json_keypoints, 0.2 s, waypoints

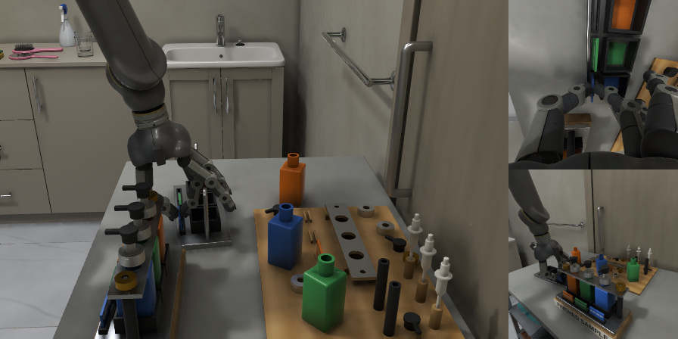R 414 283 54, 18 7 -98, 91 37 19, 0, tips 0 -14 175, 30 95 176, 0 9 178, -30 95 176. Camera 748 -539 537, -20 89 -42, 98 22 0
{"arm": {"points": [392.6, 274.1, 171.9, 404.6, 279.2, 52.1, 422.8, 286.7, 56.0], "thumb": [0.0, -13.6, 175.5], "index": [30.3, 94.6, 176.3], "middle": [0.0, 8.9, 178.0], "ring": [-30.3, 95.0, 176.0]}}

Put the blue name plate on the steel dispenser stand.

{"arm": {"points": [391.6, 273.5, 171.7, 402.7, 278.1, 51.8, 422.6, 286.4, 56.0], "thumb": [0.0, -15.6, 175.5], "middle": [0.0, 11.0, 178.0], "ring": [-30.3, 95.1, 175.9]}}
